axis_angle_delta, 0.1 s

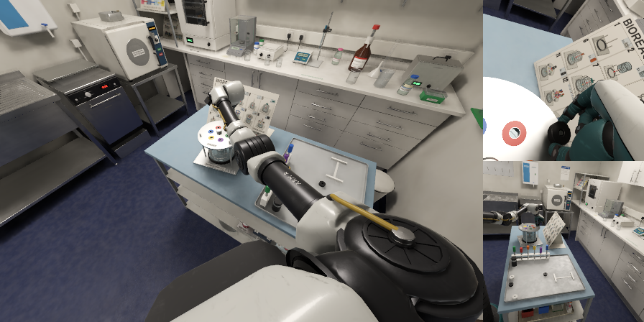R 727 -258 184, -1 1 -100, 100 -8 -1, 12, tips 14 29 124, 16 68 125, 6 44 69, -10 42 62, -22 41 56. Base. Head -25 50. Camera 64 -36 688, 58 -27 -77, -42 -91 0

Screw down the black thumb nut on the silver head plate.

position: 0.0 0.0 0.0; rotation: -0.19 0.77 -0.61 0.1; gripper: 1.4; thumb: 0.3 -0.3 0.0; index: -0.2 0.2 0.0; middle: 0.0 0.0 -0.1; ring: 0.0 0.0 0.0; little: 0.1 0.0 -0.1
base: 0.0 0.0 0.0
head: 0.1 0.0
